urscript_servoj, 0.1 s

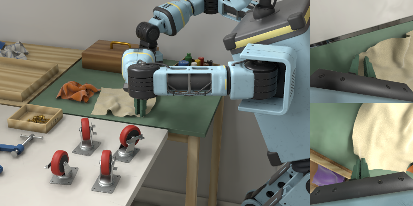R joints 128 20 -115 84 105 -71 108, 552 -105 915, 0 1 -100, 76 65 0, 2. L joints 112 21 -99 91 87 -81 -42, 509 72 873, 0 1 -100, 92 -39 0, 15. Torso joints 421. Base. Camera -161 1634 1748, 33 -84 -44, -93 -37 1
servoj([2.2356, 0.3529, -2.0085, 1.4657, 1.8387, -1.2439, 1.8792]) # right
rq_move(250) # right
servoj([1.9604, 0.3709, -1.7202, 1.5904, 1.5188, -1.4134, -0.7403]) # left
rq_move(220) # left
set_torso([0.421])
set_base([0.000, 0.000, 0.0000])

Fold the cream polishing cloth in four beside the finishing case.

servoj([2.2355, 0.3519, -2.0079, 1.4621, 1.8397, -1.2452, 1.8761]) # right
rq_move(254) # right
servoj([1.9527, 0.3710, -1.7258, 1.5867, 1.5128, -1.4064, -0.7425]) # left
rq_move(221) # left
set_base([0.000, 0.000, -0.0003])
